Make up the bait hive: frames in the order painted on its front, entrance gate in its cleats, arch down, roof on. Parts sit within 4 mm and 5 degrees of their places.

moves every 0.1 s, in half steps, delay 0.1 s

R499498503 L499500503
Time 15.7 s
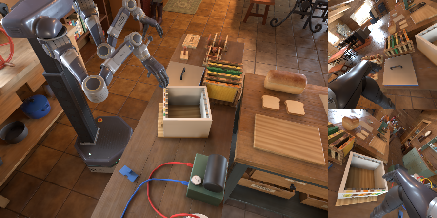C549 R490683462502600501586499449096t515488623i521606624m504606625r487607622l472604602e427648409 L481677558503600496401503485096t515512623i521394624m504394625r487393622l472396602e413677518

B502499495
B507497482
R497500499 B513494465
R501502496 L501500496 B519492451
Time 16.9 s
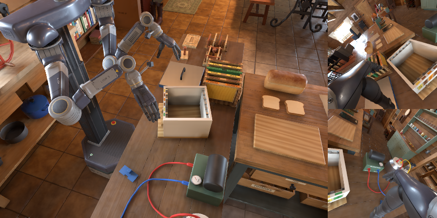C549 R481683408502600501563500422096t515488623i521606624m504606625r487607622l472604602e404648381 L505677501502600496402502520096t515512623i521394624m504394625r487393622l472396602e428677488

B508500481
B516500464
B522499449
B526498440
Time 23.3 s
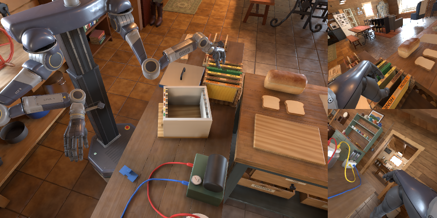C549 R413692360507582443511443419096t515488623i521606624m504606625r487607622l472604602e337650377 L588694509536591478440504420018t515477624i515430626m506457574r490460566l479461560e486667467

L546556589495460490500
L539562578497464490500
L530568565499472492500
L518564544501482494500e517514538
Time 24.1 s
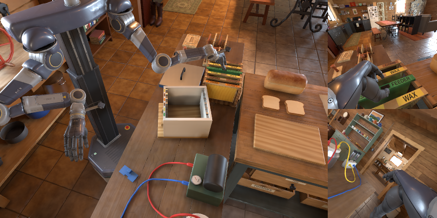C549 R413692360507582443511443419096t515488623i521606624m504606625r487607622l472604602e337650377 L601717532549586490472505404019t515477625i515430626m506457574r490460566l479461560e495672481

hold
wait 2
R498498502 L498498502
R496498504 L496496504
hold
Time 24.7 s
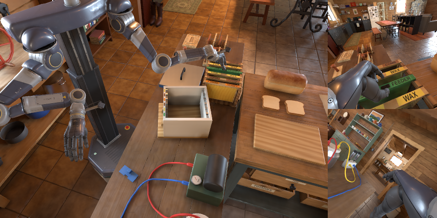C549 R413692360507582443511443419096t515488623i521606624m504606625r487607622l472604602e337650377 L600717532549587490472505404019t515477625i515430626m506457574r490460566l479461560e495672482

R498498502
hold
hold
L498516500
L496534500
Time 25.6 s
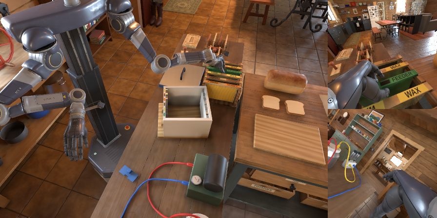C549 R413692360507582443511443419096t515488623i521606624m504606625r487607622l472604602e337650377 L600724532549587490472505404019t515477625i515430626m506457574r490460566l479461560e494675484

hold
hold
Lt500494500i499505500
Li500506500
Lt500494500i500506500
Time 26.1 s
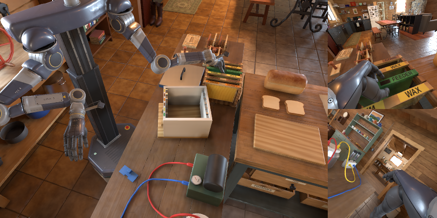C549 R413692360507582443511443419096t515488623i521606624m504606625r487607622l472604602e337650377 L600725532549587490472505404015t515475625i515432626m506457574r490460566l479461560e494675484

Lt500495500i501507500
Lt500495500i500507500
Lt500500499i500507500
Lt501495498i501506498
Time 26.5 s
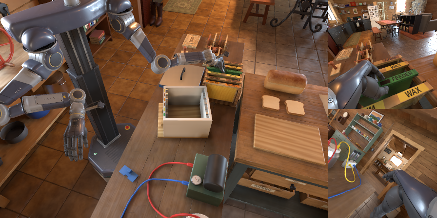C549 R413692360507582443511443419096t515488623i521606624m504606625r487607622l472604602e337650377 L600724532549587490472505404008t515470625i515438627m506457574r490460566l479461560e494675484

Lt501489497i502511496m500500498r500500498l500500498
Lt502481495i503514494m500500497r500500497l501500497
Lm500500497
L498494502t501482495i502516494m500500497r500500497l501499497
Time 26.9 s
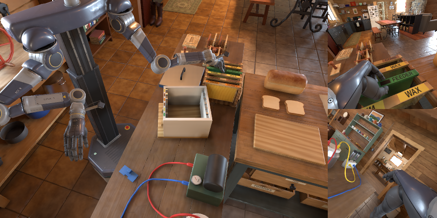C549 R413692360507582443511443419096t515488623i521606624m504606625r487607622l472604602e337650377 L600725532549587490472505404006t515469624i516440626m506457572r490460563l479461557e494675484

L498478502t501483495m500500497r500500497
L500458500m500500497l500500498
L498432502m500500497r500500497l500500498
L496410502e510466473
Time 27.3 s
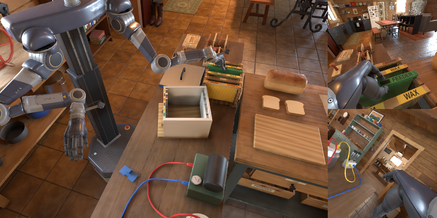C549 R413692360507582443511443419096t515488623i521606624m504606625r487607622l472604602e337650377 L600719532549587490472505404006t514469624i515440626m506456569r490460561l479460555e494674483

L498392500m500500497r500499497l500499498e517454471
L498380500e518450476
L494376497m500500497r500499498l500499498e518446476
L489382489e512446473
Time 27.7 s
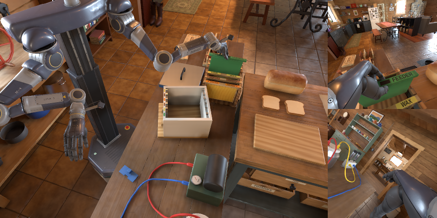C549 R413692360507582443511443419096t515488623i521606624m504606625r487607622l472604602e337650377 L600691532549586490472505404006t514469624i515440626m506456565r490459558l478459552e498662475

L469408461500496500500
L446438429500494500500t503483495m500499498r500499499l500499499
L434470410500494500500
L429490401500492500500e422520447
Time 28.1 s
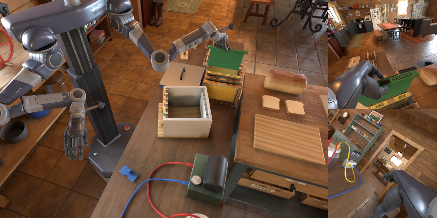C549 R413691360507582443511443419096t515488623i521606624m504606625r487607622l472604602e337650377 L592676521550586492475505403006t514469624i515440626m506456563r490458557l478458551e494658468

L427500401500492500500r499499499e418520452
L427502401500492500500e419520461
L429502401500492500500e420520469
L429500401500492500500e426514475
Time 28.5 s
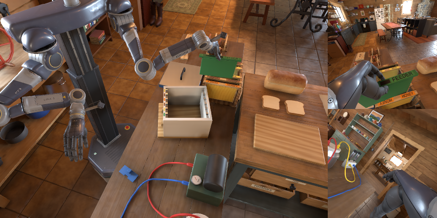C549 R413692360507582443511443419096t515488623i521606624m504606625r487607622l472604602e337650377 L574676496551586495482505402007t515469624i515440626m506455562r490457556l478458551e472663456

L429502401500492502500e429510482
L429502401500492502500e435506484
L429502401500494500500e439502486
L429502401500494500500e445500489
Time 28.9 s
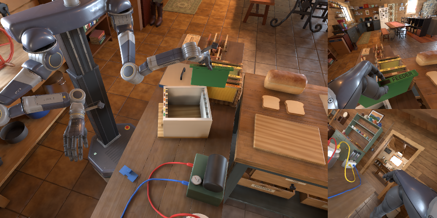C549 R413692360507582443511443419096t515488623i521606624m504606625r487607622l472604602e337650377 L560676476550586497487505401007t515469624i515440626m506455562r490457556l478458551e460665453

L429500401500492500500e453492490
L429500401500492500500e459488490
L429500401500492502500e465482489
L431502401500492502500e473476488
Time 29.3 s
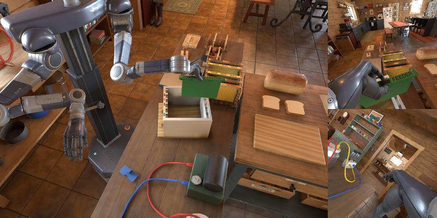C549 R413692360507582443511443419096t515488623i521606624m504606625r487607622l472604602e337650377 L544676454551586500492505400007t515469624i515440626m506455562r490457556l478458551e448664450

L434504408500494500500e479478490
L441508420500494500500e487478491
L459520444e493486493
L477528470
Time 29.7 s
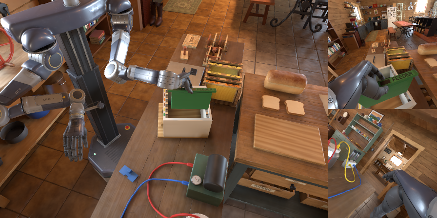C549 R413692360507582443511443419096t515488623i521606624m504606625r487607622l472604602e337650377 L530677434551586503498505400007t515469624i515440626m506455562r490457556l478458551e443659448

L489520489
hold
hold
hold
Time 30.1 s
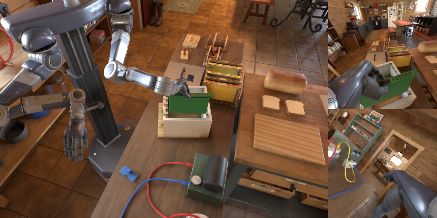C549 R413692360507582443511443419096t515488623i521606624m504606625r487607622l472604602e337650377 L528681432550586503498505400007t515469624i515440626m506455562r490457556l478458551e442659448

L500498502500498500500
hold
L502506504
L501522508498500498500
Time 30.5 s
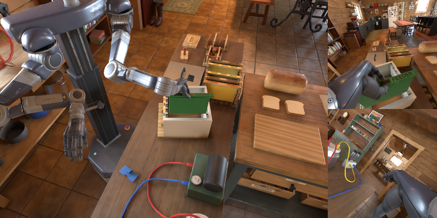C549 R413692360507582443511443419096t515488623i521606624m504606625r487607622l472604602e337650377 L528681431550586504498505400007t515469624i515440626m506455562r490457556l478458551e442659448

L499542508
L499556506
L500568504
L500578504e505522512
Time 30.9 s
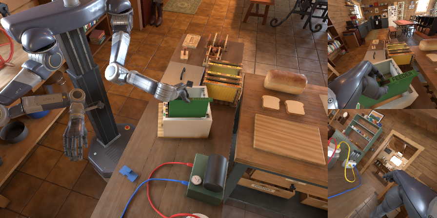C549 R413692360507582443511443419096t515488623i521606624m504606625r487607622l472604602e337650377 L529692432551586503499505400007t515469624i515440626m506455562r490457556l478458551e442663450

L500582502e505520512
L500582502e509522513
L498574504e511520511
L500560504
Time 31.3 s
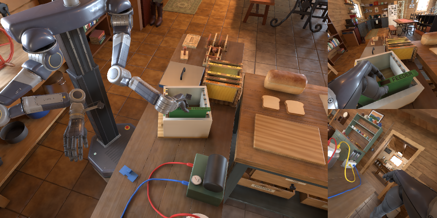C549 R413692360507582443511443419096t515488623i521606624m504606625r487607622l472604602e337650377 L529710432551586503499505400007t515469624i515440626m506455562r490457556l478458551e443669453

L500544502
L498530504
L500518504
hold
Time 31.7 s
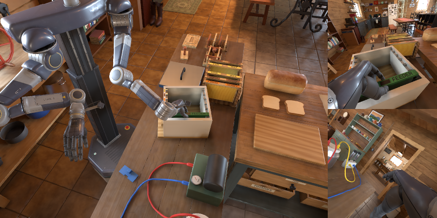C549 R413692360507582443511443419096t515488623i521606624m504606625r487607622l472604602e337650377 L528720432551586503499505400007t515469624i515440626m506455562r490457556l478458551e445672455

hold
hold
L500500502498500500500t501492498i502508498
L502498502496500500500t500501500i500501500
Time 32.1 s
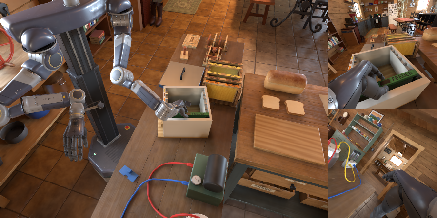C549 R413692360507582443511443419096t515488623i521606624m504606625r487607622l472604602e337650377 L529720432551586503499504400006t515469624i515439626m506455562r490457556l478458551e445672455

L500498502492500501500t500502500i500499500
L500498504488500501500t500503500i499498499
L500496504482500500500t500505500i499498499
L498496502478500500500t500506500i500495499m500500502r500501502l500501501
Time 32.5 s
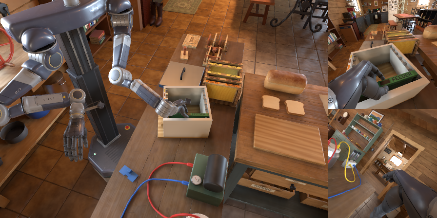C549 R413692360507582443511443419096t515488623i521606624m504606625r487607622l472604602e337650377 L529720432551586495499495400009t515470624i515436625m506455562r490457556l478458551e442673456

L498496502480500500500t500507500i500496500m500503504r501503503l501502505
L498496500488500499500t500508501m500501507r500502506l500501503
L500492500496500500500t500508501m500500506r500501504l501502505
L500488498502500500500t499508501m500500504r500500503l500500503
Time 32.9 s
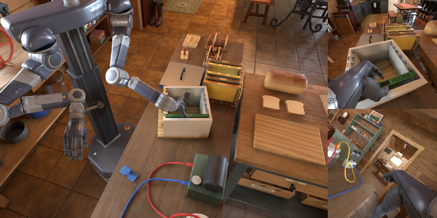C549 R413692360507582443511443419096t515488623i521606624m504606625r487607622l472604602e337650377 L529719432551585486499485401012t516472624i515432625m507457568r490460560l478459554e439674457

L500474500512500501500m500500502r500500502
L500462504520500500500t500499500m500500502r500500502l500500502e514478483
L500454504524500500500t500496500m500500502r500500502
L500454504524500500500t500495500m500500502r500500502
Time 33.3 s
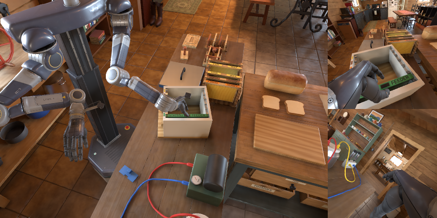C549 R413692360507582443511443419096t515488623i521606624m504606625r487607622l472604602e337650377 L528711431551586497498498400017t515477624i515432625m507457571r490460563l478460558e441670454

L501470506516500499500m500500502r500500502l501500501
Lm500500502r500500502
hold
Ll500501501
hold
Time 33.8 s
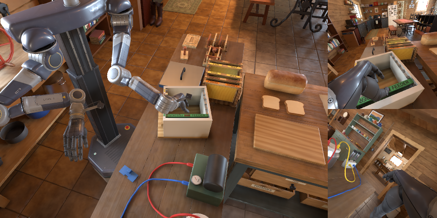C549 R413692360507582443511443419096t515488623i521606624m504606625r487607622l472604602e337650377 L529708432551586504498505400014t515474624i515432625m507457574r490460566l478461560e443669453

hold
hold
L500502504
hold
L500500504
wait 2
Lt500501500i500498500m499499501
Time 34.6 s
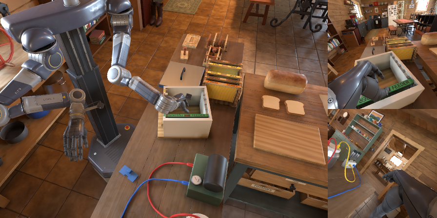C549 R413692360507582443511443419096t515488623i521606624m504606625r487607622l472604602e337650377 L529708432551586504498505400014t515474624i515432625m507457574r490460566l478461560e443669453

Lt500509501i500489502m499499511
Lt500522502i501477502m498485535
Lt500532499i504470499m499463547
Lt500530497i508474497m499442538
Lm502451517
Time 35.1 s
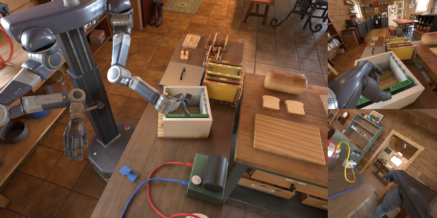C549 R413692360507582443511443419096t515488623i521606624m504606625r487607622l472604602e337650377 L529708432551586504498505400051t515494626i516410627m505445608r490460566l478461560e443669453

Lm502471502
Lm501489499
hold
hold
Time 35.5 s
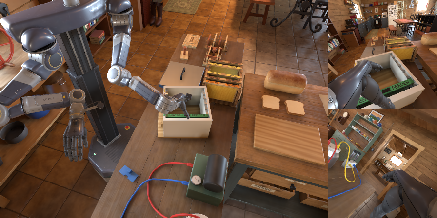C549 R413692360507582443511443419096t515488623i521606624m504606625r487607622l472604602e337650377 L529708432551586504498505400096t515513623i523395624m506395625r490460566l478461560e443669453

hold
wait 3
L514498523t500491502i500506501m500504500
L532496545500502502500t500483502i500514501m500512500
L548494565500506504500i500513500m500512500
